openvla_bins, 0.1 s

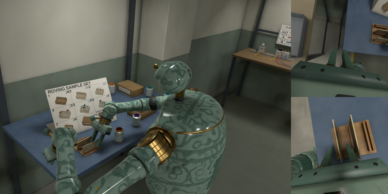R -285 260 1451, -40 91 2, -75 -35 56, 40. L -395 276 1111, -42 59 69, 71 -25 66, 18. Base. Camera 937, 9 -89 -44

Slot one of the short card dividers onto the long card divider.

128 128 128 129 127 129 0 128 128 128 128 128 128 41 128 128 128
